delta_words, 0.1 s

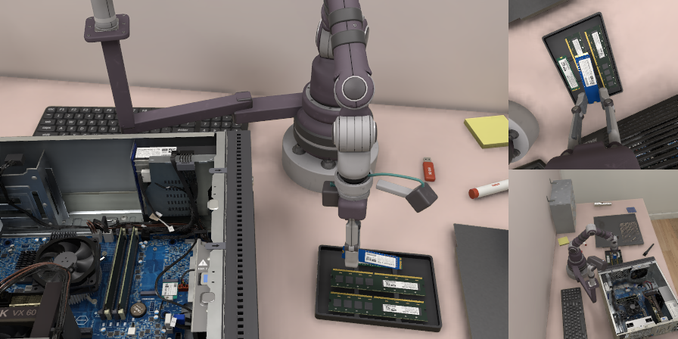R 128 566 463, 10 99 -7, -22 -4 -97, 21. Camera 649, -1 67 74, 100 1 0

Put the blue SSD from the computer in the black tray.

R right 15 down 37 near 1 tipaway 2 ccw 5 tipright 1 close 11
